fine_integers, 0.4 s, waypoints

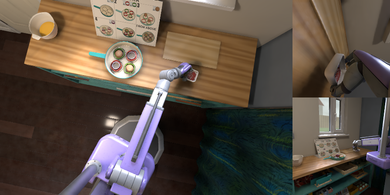R 707 -61 63, 6 -68 -73, 100 9 0, 43, tips 15 2 122, 14 88 122, 7 32 72, -8 29 66, -17 31 57. Base. Camera 364 61 1105, 7 4 -100, 47 -88 0
70659,-6097,6321,16902,18493,-6739,4281,1528,242,12213,1435,8839,12213,678,3206,7160,-818,2879,6596,-1653,3060,5690,0,0,0

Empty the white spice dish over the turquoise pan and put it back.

67858,3271,9319,17326,19067,-6758,2807,1679,3354,11820,1606,6352,12199,687,3180,7022,-828,2877,6348,-1616,3068,5688,1,-2,-1
